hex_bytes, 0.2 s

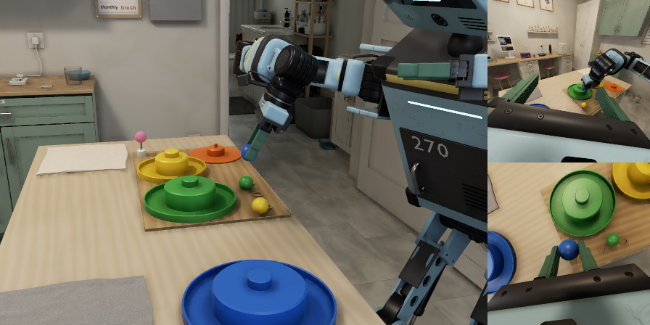R 20 338 1029, -44 90 -2, -7 -1 100, 36. L 270 124 804, -93 7 37, 37 19 91, 110. Base. Camera 493, 1 33 94, 100 -2 0

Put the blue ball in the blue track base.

7ED6ED8048C781E679C9F800800800800800800000800800800
